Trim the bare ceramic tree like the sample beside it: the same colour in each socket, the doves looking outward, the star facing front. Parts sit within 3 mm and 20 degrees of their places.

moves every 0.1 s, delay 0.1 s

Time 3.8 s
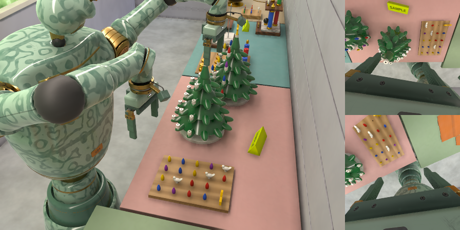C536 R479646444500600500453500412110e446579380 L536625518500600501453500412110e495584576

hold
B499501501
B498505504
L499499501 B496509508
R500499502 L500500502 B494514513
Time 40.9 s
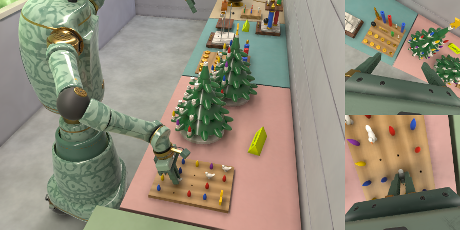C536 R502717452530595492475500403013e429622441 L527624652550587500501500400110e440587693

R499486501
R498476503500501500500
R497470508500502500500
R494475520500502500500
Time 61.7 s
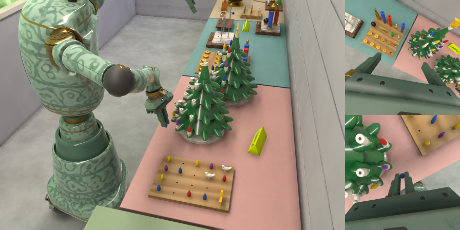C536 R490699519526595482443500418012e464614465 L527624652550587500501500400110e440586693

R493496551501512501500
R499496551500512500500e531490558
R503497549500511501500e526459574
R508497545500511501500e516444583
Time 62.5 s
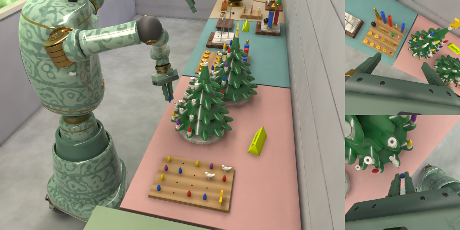C536 R500695560517595474417499444012e480598517 L527623652550587500501500400110e440586692

R541496532500512499500
R545496527501512500500
R546497519501511500500
R546498512500510499500
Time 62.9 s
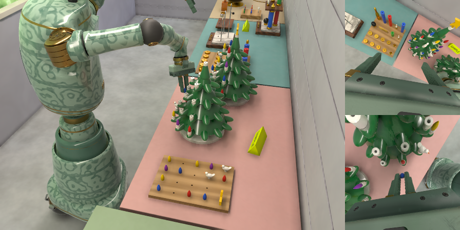C536 R519693572511595472408499460012e479608532 L527624653550587500501500400110e440586693

R537501499500510499500
R525505486500509499500
R514507481500506499500
R506506483e504509490
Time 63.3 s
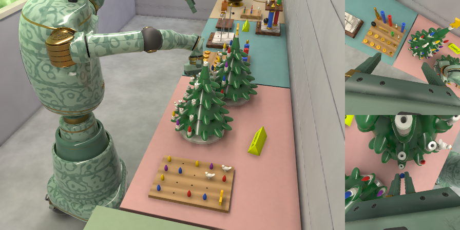C536 R531695569508595471404500473012e478617537 L527624652550587500501500400110e440586692

R501504490
R500502495
R500500498
hold
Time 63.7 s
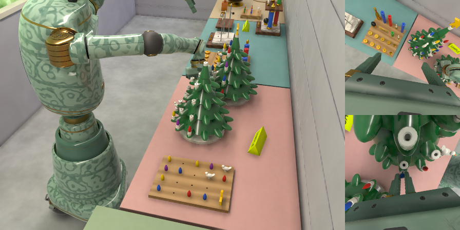C536 R531696566508595471404500473012e479618534 L527624653550587500501500400110e440586693

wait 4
R500501499
R500502499
R499504499
R499505499
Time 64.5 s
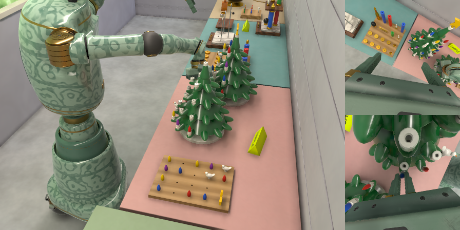C536 R532697566508595471404500473012e479619534 L527624653550587500501500400110e440586692

R499505499
R499505500
R500505500
R500504500
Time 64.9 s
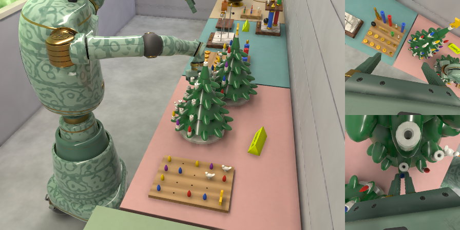C536 R531699566508595471404500473012e479621534 L527624653550587500501500400110e440586692

hold
hold
hold
R499499500500500500511
hold
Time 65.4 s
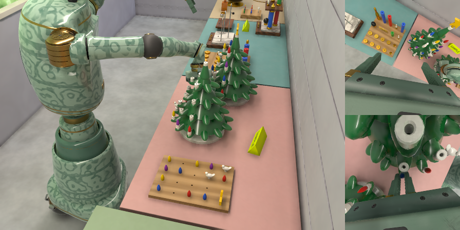C536 R531700566508595471404500473012e478621535 L527624653550587500501500400110e440586692

hold
hold
R500499501
R499495506
R495491512500499500500
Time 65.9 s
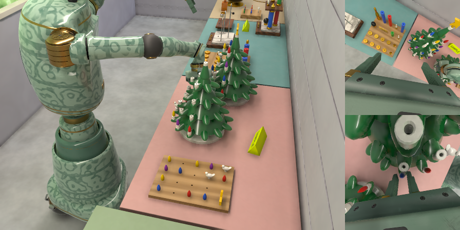C536 R531700566508595471404500473023e478621536 L527624652550587500501500400110e440586692

R490488516500495500500
R482488515500491500500
R469493507500489500500
R459498495500488500500
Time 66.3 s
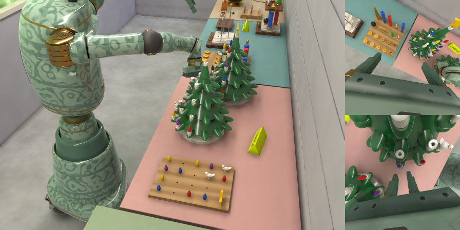C536 R525696573511595471407500464023e479614533 L527624653550587500501500400110e440586693

R453501485500487500500
R453502478500487500500
R456502472500487501500
R461503466500487501500
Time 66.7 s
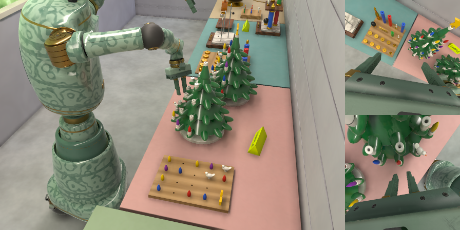C536 R506696566517595474416501446023e481604518 L527624653550587500501500400110e440586693

R466503461500487501500
R471503457500487501503
R476503453499487500500
R483502451499486500500
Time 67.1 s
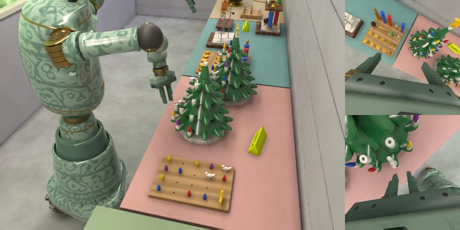C536 R492698548522595478428501430026e479600500 L527624653550587500501500400110e440586693

R490502451500486501500e484513437
R496503450500487501500e475528427
R501503449500487500500e464534426
R505502449500487499500e456528434
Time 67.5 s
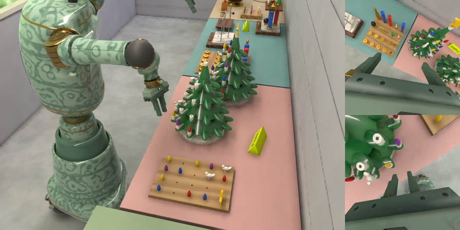C536 R489699527525595484445500417026e468610470 L527623652550587500501500400110e440586693

R507503449499487499500e455516447
R508503450499487499500e454508456
R508502450499487500500e452510462
R508502450499487500500
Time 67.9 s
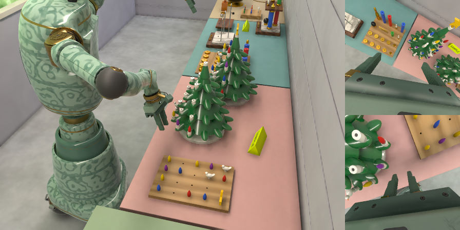C536 R492700504529595489463500407026e447616449 L527624653550587500501500400110e440586693

R508503451500487500500
R508506457500488499500
R506513468499491499500
R503518479499494500500
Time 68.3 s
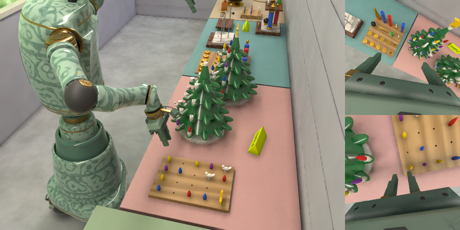C536 R495703484530595494480500402026e432618441 L527623652550587500501500400110e440586693

R501516490
R500511498
R500505500
R500502500
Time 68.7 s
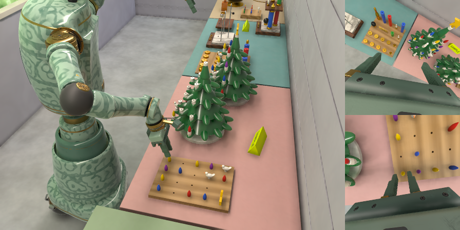C536 R495709480530595495484500401026e432619441 L527624652550587500501500400110e440586693

hold
hold
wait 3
R499503501
R499508501500500500497
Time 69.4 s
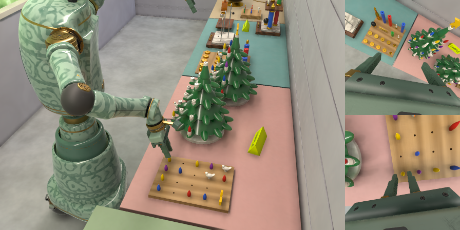C536 R495709480530595495484500401026e433619442 L527624652550587500501500400110e440586692

R500513500
R500516500
R499514500
R499509500500500500491
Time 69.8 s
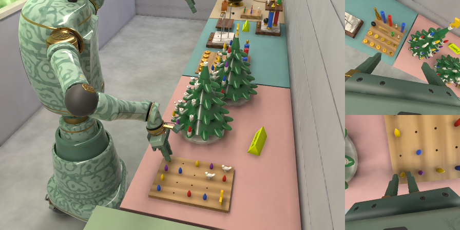C536 R495716480530595495484500401023e436621443 L527624652550587500501500400110e440586692

R499504500
R499502500
hold
hold
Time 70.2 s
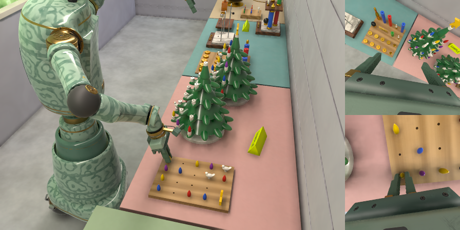C536 R495718480530595495484499401014e436622443 L527624652550587500501500400110e440586692

R500499500500500500492
hold
R500498500
R500494500
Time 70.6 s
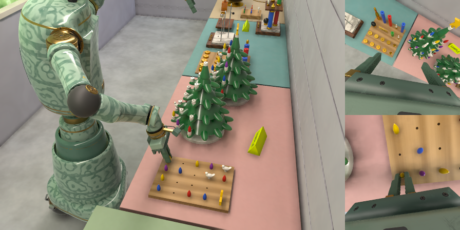C536 R495718480530595495484499401012e436622443 L527624652550587500501500400110e440586692

R499487501
R499476503500503499500
R498469507500507500500
R495472519500509500500e506490502
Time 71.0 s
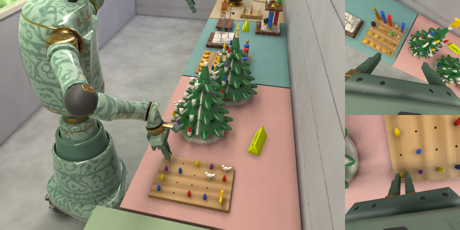C536 R495710481531595494480500402012e433619442 L527624652550587500501500400110e440586692

R493479533500511500500
R492484542500512500500
R490487547500512501500
R489488549500513501500
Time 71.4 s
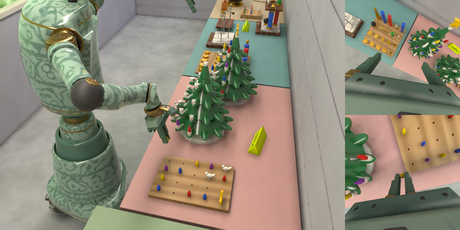C536 R492701496529595489464500407012e445617448 L527624652550587500501500400110e440586692

R490488549500513500500
R491488548501513500500
R493487548501513500500e541488545
R497487549500513500500
